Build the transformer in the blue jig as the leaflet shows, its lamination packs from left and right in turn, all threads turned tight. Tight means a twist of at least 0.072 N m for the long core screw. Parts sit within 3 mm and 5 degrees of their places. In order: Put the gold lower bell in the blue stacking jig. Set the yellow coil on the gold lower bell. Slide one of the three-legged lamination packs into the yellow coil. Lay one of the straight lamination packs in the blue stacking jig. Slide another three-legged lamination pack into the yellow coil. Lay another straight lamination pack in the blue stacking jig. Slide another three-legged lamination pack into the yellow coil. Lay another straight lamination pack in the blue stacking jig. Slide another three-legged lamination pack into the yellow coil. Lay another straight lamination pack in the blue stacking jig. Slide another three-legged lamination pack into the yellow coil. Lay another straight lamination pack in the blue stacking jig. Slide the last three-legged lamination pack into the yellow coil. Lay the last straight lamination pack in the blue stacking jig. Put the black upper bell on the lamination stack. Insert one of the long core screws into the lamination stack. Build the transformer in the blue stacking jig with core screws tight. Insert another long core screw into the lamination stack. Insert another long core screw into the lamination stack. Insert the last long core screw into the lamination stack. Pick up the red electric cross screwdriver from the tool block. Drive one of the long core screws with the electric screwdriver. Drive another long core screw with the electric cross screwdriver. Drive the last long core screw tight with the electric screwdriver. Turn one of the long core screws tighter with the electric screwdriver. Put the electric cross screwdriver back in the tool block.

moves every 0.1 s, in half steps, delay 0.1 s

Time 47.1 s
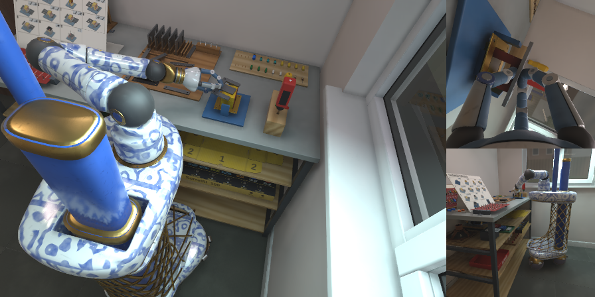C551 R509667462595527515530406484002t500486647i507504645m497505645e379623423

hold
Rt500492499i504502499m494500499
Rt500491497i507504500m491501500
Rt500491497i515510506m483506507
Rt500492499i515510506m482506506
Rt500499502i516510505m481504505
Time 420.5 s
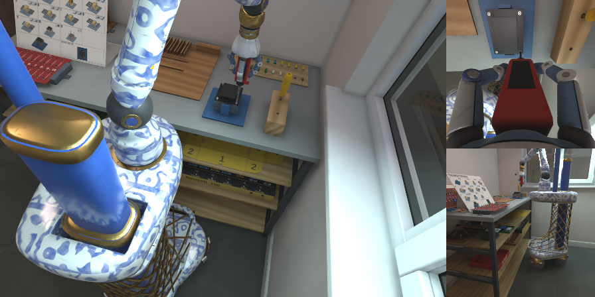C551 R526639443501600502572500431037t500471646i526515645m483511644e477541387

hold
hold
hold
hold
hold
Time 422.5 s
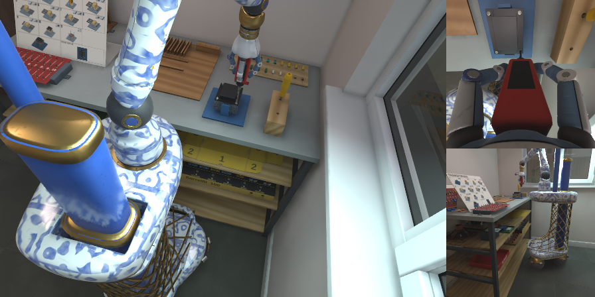C551 R526639443501600502572500431037t500471646i526515645m482510644e477541387

hold
hold
hold
hold
hold
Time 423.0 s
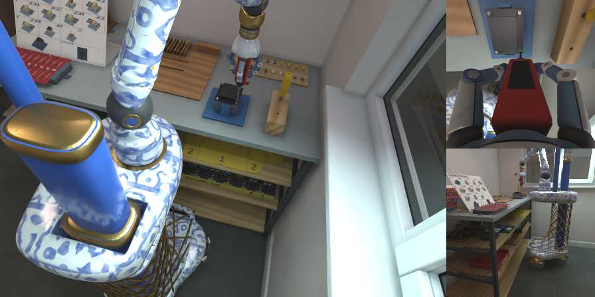C551 R526639443501600502572500431037t500471646i526515645m482510644e477541387

hold
R500504500
Rt501527487m510492496
hold
hold
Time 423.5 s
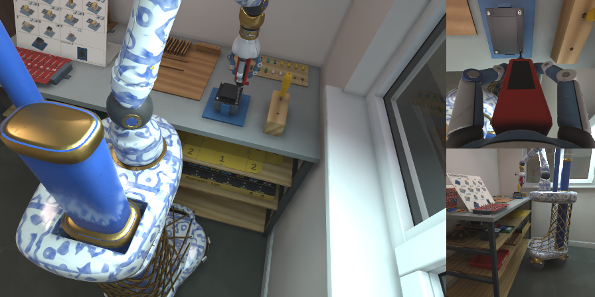C551 R526640443501600502572500431037t500471646i526515645m482511644e477541387

hold
hold
hold
hold
hold
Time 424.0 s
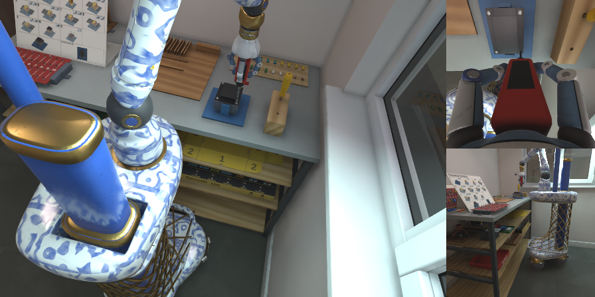C551 R526640443501600502572500431037t500471646i527514645m483511644e477541387

hold
Rt501527487m507491496
hold
Rt501527487i468476478m504489497
hold
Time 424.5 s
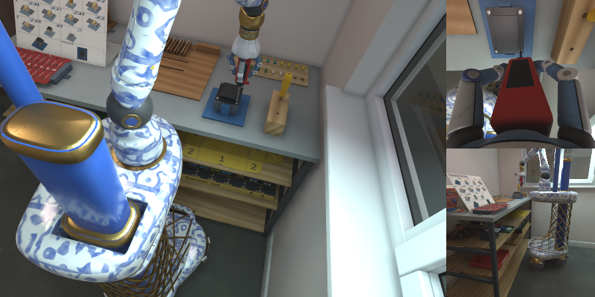C551 R526640443501600502573500431037t500471646i529513645m485512644e477541387

hold
Rt501527487i467477478
Rt501527487m503488497
Rt501527487
Rt501527487i467478478
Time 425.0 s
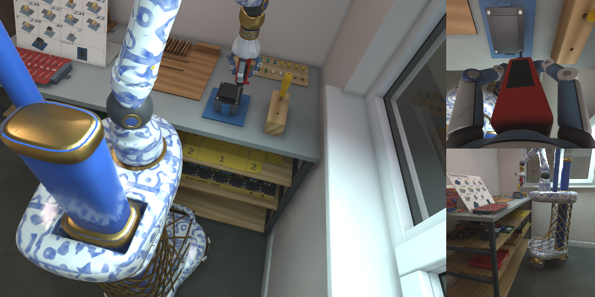C551 R526640443501600502573501432037t500471646i529513645m485512644e477541387

Rt501527487
Rt502527487m502487497
Rt502527487
Rt502527487i466478478
Rt502527487
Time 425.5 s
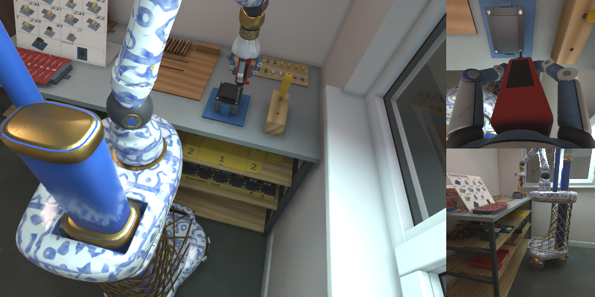C551 R526640443501600502573501432037t500471646i529513645m485511644e477542387

Rt502527488i466479478m503487497
Rt502527488
Rt502527487
Rt502527487m504486496
Rt502527487i466478477
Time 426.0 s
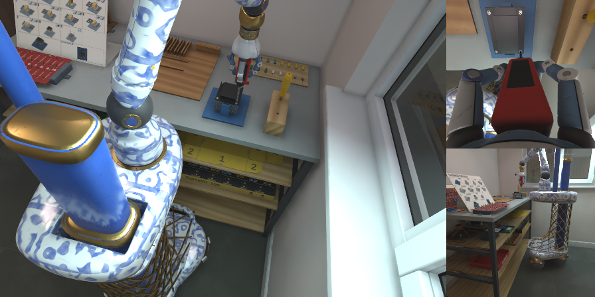C551 R526640443501600502573501432037t500471646i528514645m484511644e477542387

Rt502527487
Rt502527487
R500502500t502527487
R500498500502502499500t502527487
R500496500502500499500t502527488
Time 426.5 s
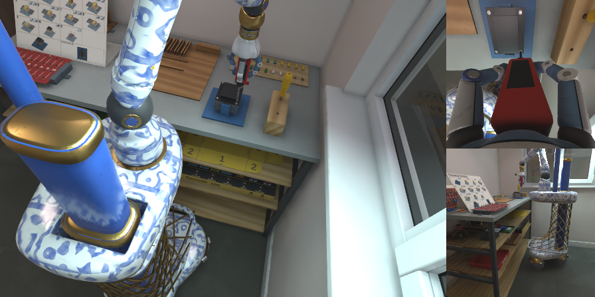C551 R526640443501600502573501432037t500471646i528514645m483510644e477541387

Rt502527487i466477475
Rt502527487i466476475m506488495
Rt502527487m507489495
Rt501527487i468475476
R500496500502500499500t501527488i469475477m508490496
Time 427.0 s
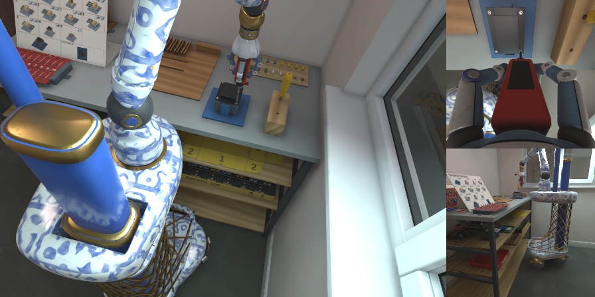C551 R526640443501600502573501432037t500471646i525516645m481509645e477541387

R502494499502490499500t501527487
R503494501502478499500t501527487
R503494501502472499500t501527487i469474476
R502494499502470499500t501527487m510493495
R502496499502470499500t501527487i473472476m512494495
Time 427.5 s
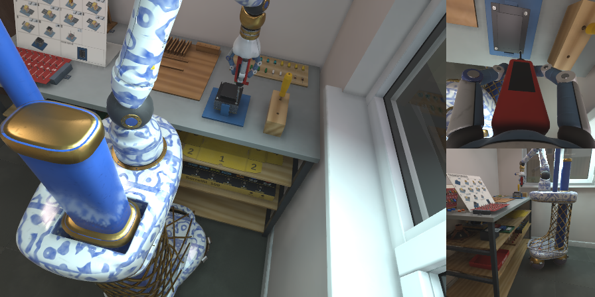C551 R526639443501600503585501447037t500471646i521518644m478507645e477541386

R500498500502470499500t501527487i476472478m513495495
R500498500500470500500
R500496500500472500500t501527487i477471479m514496494
R502498499500482500500
hold
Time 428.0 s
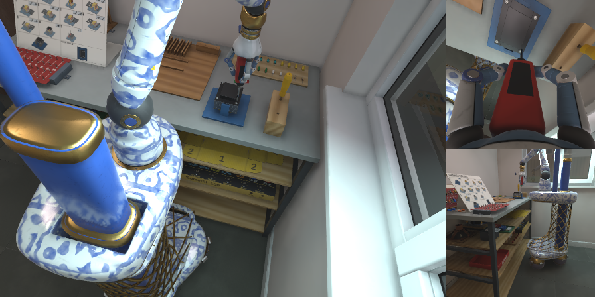C551 R526639443500600503595501469037t500471646i521518644m478508645e478542386

R500498500t501527487i477470479m515496494
hold
R500494500
R499482498
R498470501t501527487i477470480m515497494
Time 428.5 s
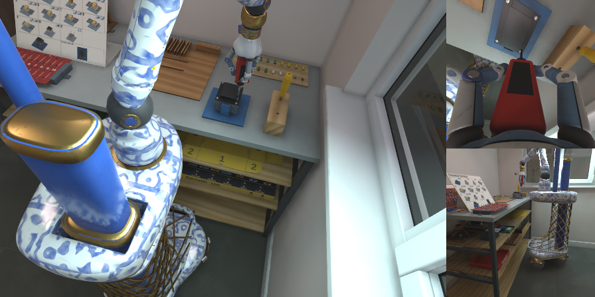C551 R526638443500600503595501469037t500471646i522517644m479509645e477541386

R496468508498504501500
R492474517498508501500
R483484535497518502500
R470494553497526502500
R460498574495536503500
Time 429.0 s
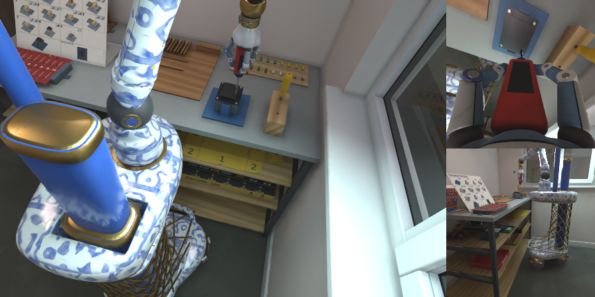C551 R523633450499600501591501458037t500471646i523516645m480510645e477542389

R457498584493542504500
R457498581493540504500
R463500567495534503500e522522541
R475506545499524503500t501527487i476470479m514496494
R486510526501514502500
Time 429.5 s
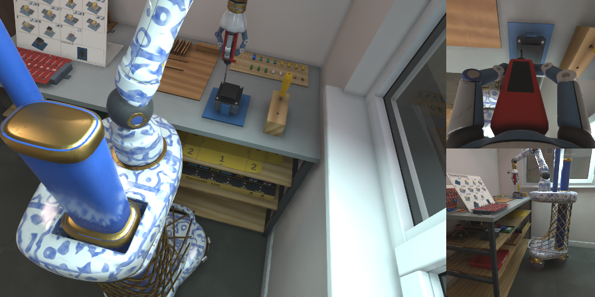C551 R513633468496600497574501432037t500471646i524516645m481510645e483547400

R495506511500506500500
R498500504
hold
hold
R500498500
R501502502503500498500
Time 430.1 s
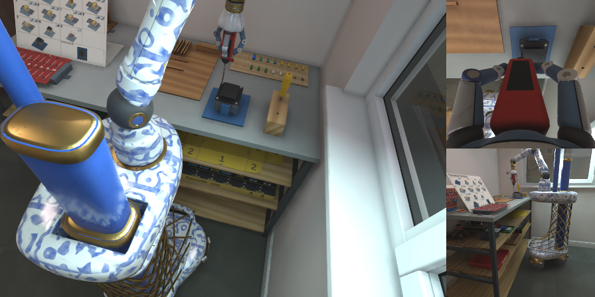C551 R512634470496600497572501430037t500471646i526515645m483511645e483548401

R501506504507500496500
R501506504507500496500t501527487i473472480m511495495
R499508503
R500510500
R500510500
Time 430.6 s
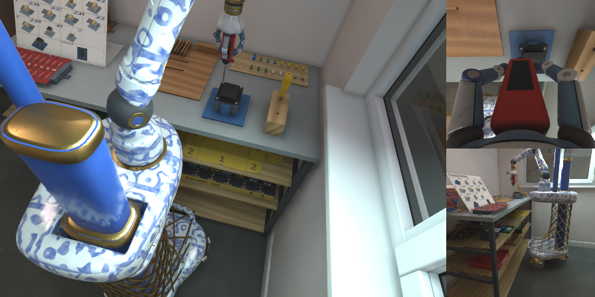C551 R513636471498600500572501430037t500471646i527515645m483511645e483547400

R499510498
R499510498
R500510500
R500496500t501527487m510494496
R500496500
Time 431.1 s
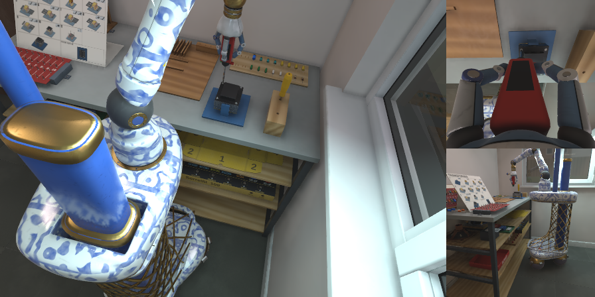C551 R513639471498600501572502431037t500471646i527514645m483511644e483547401

hold
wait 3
R500500500
R500506500
R500510500
R500512500
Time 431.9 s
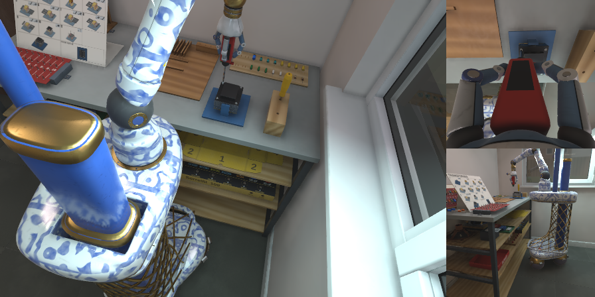C551 R513638471498600500572501430037t500471646i527515645m483511645e483547401

R500514500
R500514500t501527487i472473480m508494496
R500514500498502501500
R500516500
hold
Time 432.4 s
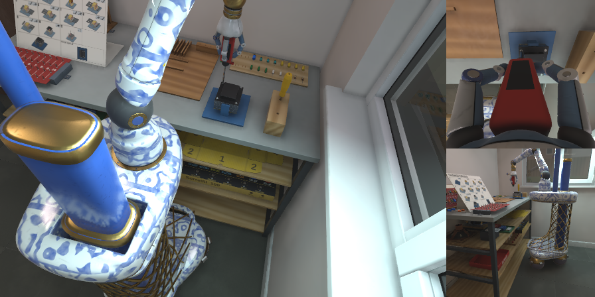C551 R513639471499600501572502430037t500471645i527514645m483511644e483547401

Rt500526488i468483483m522486484
hold
hold
R501516497
R501516497498502501500
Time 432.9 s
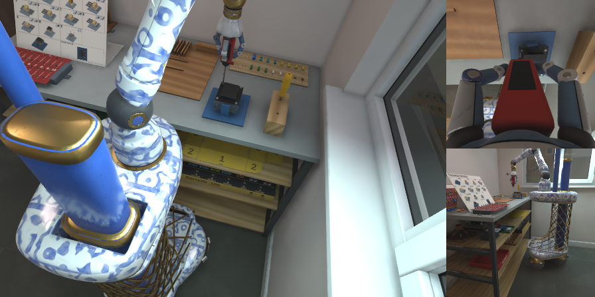C551 R513639471499600501571502430036t500472645i526516645m484511643e483547401

R499516498
hold
R500516500
hold
R500516500497502502500
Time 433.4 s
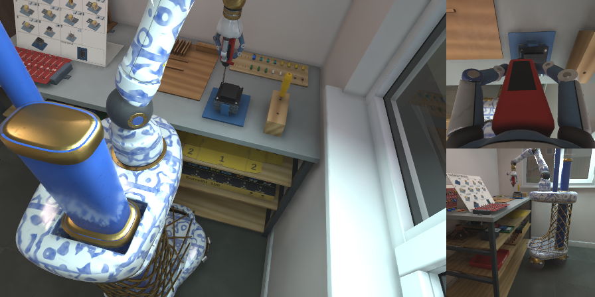C551 R513639471499600502571502430036t500472645i526516645m484511643e483547401

hold
R500516500
R499516498
R499516498
hold
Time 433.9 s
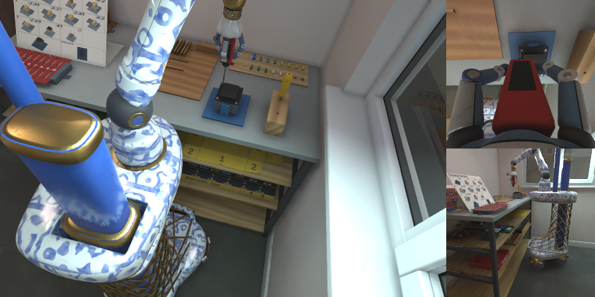C551 R513640471499600501571502429036t500472645i526516645m484511643e483547401

R500516500
R500518500
hold
R500516500
hold
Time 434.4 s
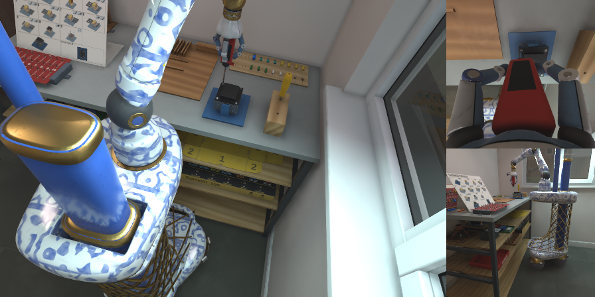C551 R513640471499600502571502430036t500473645i528515645m485513643e483547401

R500516500
R500516500
hold
R501498502500500500500
hold
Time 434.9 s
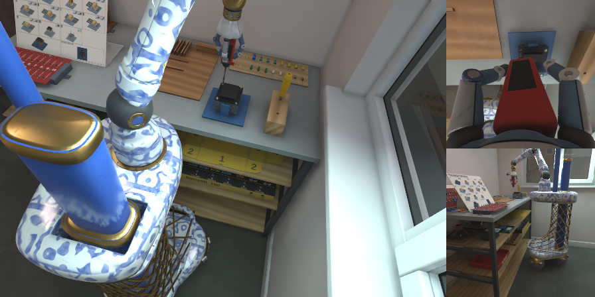C551 R513640470499600502572502430037t500473644i530514645m487514642e483547401

Rt500523490i464483482m517483487
R500500500
hold
hold
R500498500498498501500
R500496500498496501500
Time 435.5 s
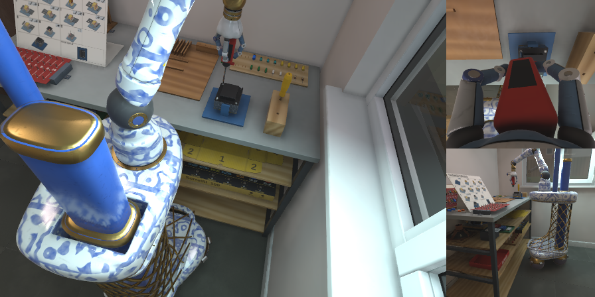C551 R513640471499600502572502431037t500473645i530515645m487513643e483547401

R500494500500496500500
R499492498500496500500t500524489i466481482m519485486
R499488498500496500500
R499488498500496500500
hold
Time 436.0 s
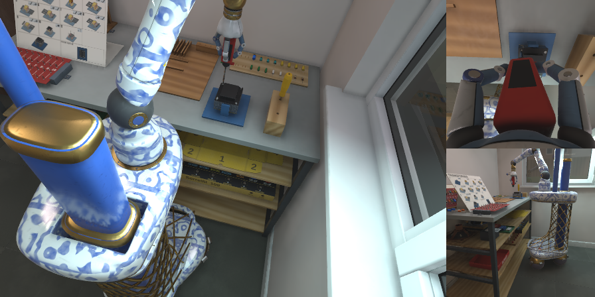C551 R513639471499600501575502434037t500473645i528516646m485512643e483547401

R499488498i468479482m521486484
hold
hold
Ri469479482m521488485
hold
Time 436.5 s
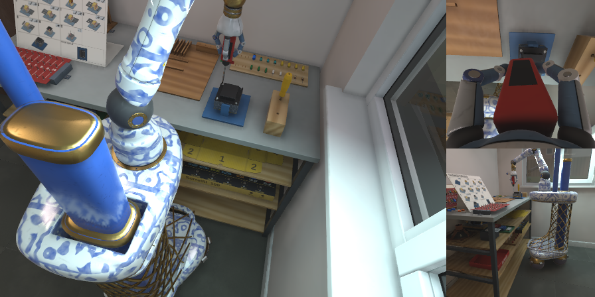C551 R513638471499600501576502435036t500473645i528516646m485512643e482547400

R502500499
hold
R500500500i469478482m521488486
hold
hold
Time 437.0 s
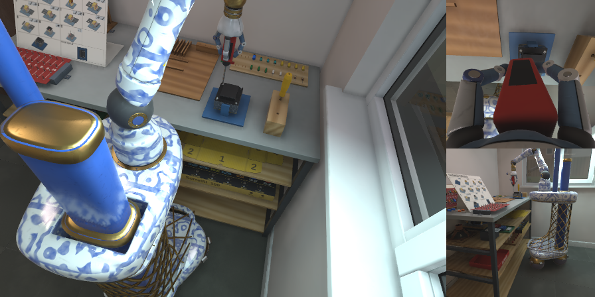C551 R513638471499600501576502435036t500473645i528515646m486512643e483547401

R502482499
R503468498i469477482m521489486
R519470492502502499500
R538482485503504498500
R563492475507508496500
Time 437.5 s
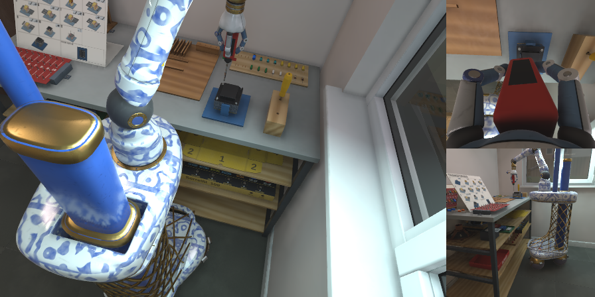C551 R515634470499600502575502434037t500473645i529515646m486513643e482546399

R574498470507508496500
R560504475504506495500
R541510485502504496500
R517508493
R505502497502502499500
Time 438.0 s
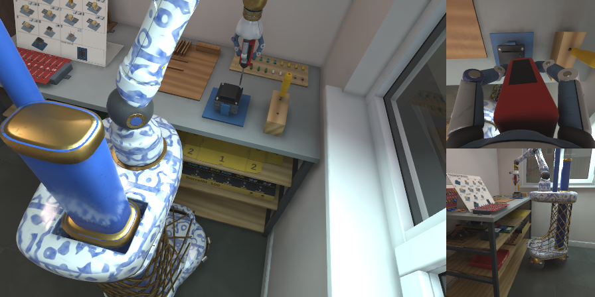C551 R530635465503600506572502430037t500473645i529515646m486513643e485547397

Ri469476481m521490487
hold
R500498500
hold
R501498502
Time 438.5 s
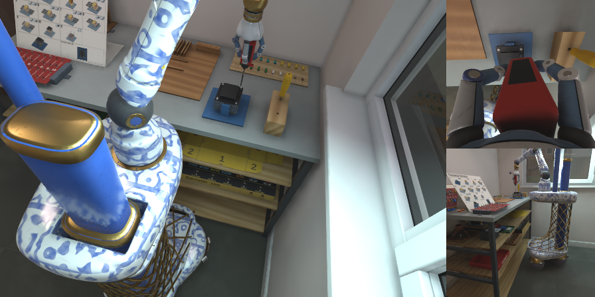C551 R530635464503600506571502430037t500473645i530514646m487513642e485547397

R502500503502500499500
R503504508503500498500m519489488
R503506508503500498500
R501506504
R500508500
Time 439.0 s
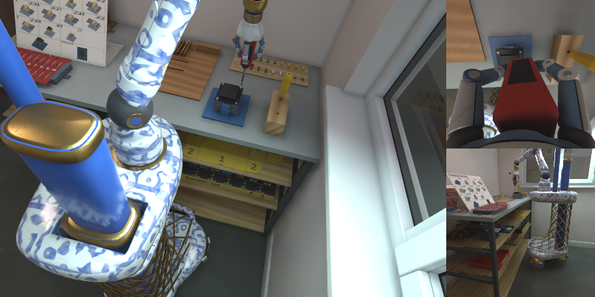C551 R530637466504600508571503430037t500473645i530514646m487513642e485547397

R500510500
R500510500e508504497
R500510500
R499508498
R500496500
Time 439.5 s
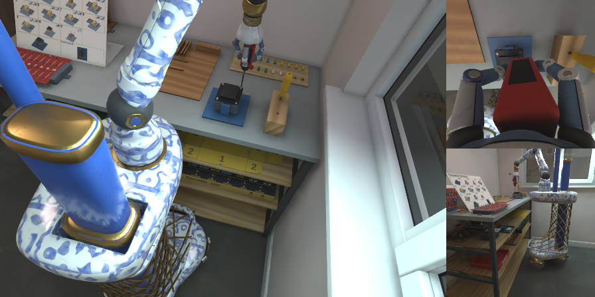C551 R530639466504600508571503430037t500473645i530514646m487513642e487548397

hold
hold
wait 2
R500498500
R500502500t500525488i467477480m518490489
R500506500
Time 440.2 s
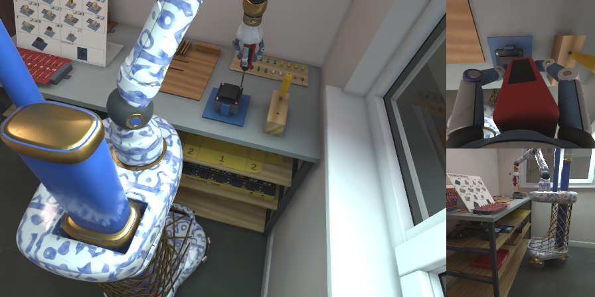C551 R530639466504600508571503430037t500473645i530514646m487513642e487548397

R500512500
R500514500
R500514500
R500516500
R499516498
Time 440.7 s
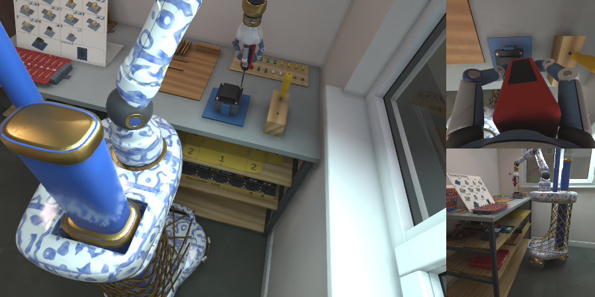C551 R530639466504600509571503430037t500473645i530514646m488513642e487548397

Rt500524489i464483481m517484487
R499516498
R502518499498502501500
hold
hold
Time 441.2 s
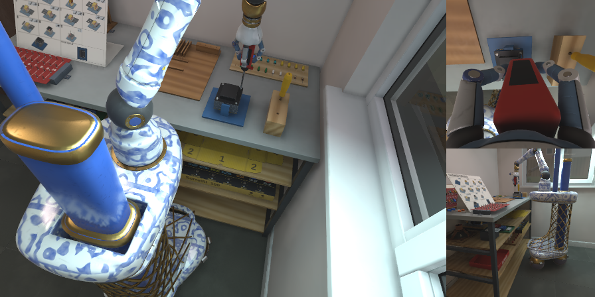C551 R530640466505599509571503429036t500473645i528516645m485512642e486548397

R503516501
R501516502
R501516502
R499518503
hold
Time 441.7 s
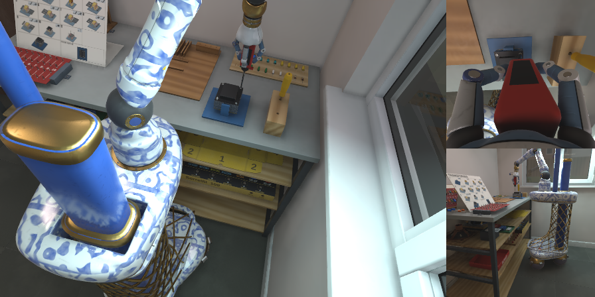C551 R531640466505599509571503429036t500473645i527517645m485512642e487548397

R497516499498502501500
hold
R499518498
hold
R501516497
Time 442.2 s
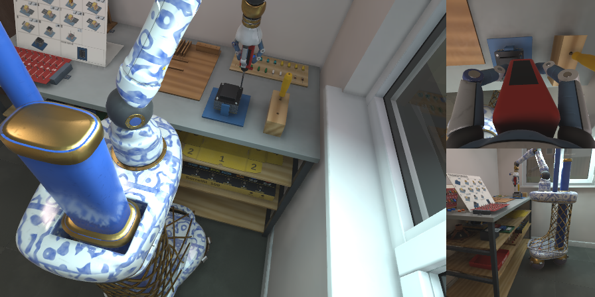C551 R530640466505599509570503429036t500473645i527517645m485512642e486548397

hold
R502518499498502501500
hold
hold
R504500502500500500500
